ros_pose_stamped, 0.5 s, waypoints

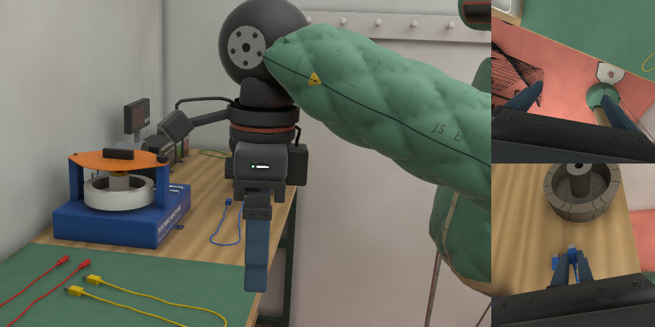R 619 -449 50, 2 -58 -82, -100 -3 0, 16. L 561 629 331, 0 0 -100, 0 -100 0, 110. Base. Camera 556 1166 572, 4 -96 -26, -100 -5 3
right_pose: {position: {x: 0.6193, y: -0.4494, z: 0.0499}, orientation: {x: 0.683, y: -0.665, z: 0.217, w: 0.210}}
right_gripper: {position: 0.0156}
left_pose: {position: {x: 0.5613, y: 0.6291, z: 0.3314}, orientation: {x: -1.000, y: -0.002, z: 0.000, w: 0.001}}
left_gripper: {position: 0.1100}
base: {forward: 0.0000, left: 0.0000, turn_left: 0.000}

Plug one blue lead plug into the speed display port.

right_pose: {position: {x: 0.7064, y: -0.5078, z: 0.0736}, orientation: {x: 0.842, y: -0.446, z: 0.268, w: 0.141}}
right_gripper: {position: 0.0000}
left_pose: {position: {x: 0.5615, y: 0.6285, z: 0.3316}, orientation: {x: -1.000, y: -0.002, z: -0.001, w: 0.001}}
base: {forward: 0.0000, left: 0.0002, turn_left: 0.001}
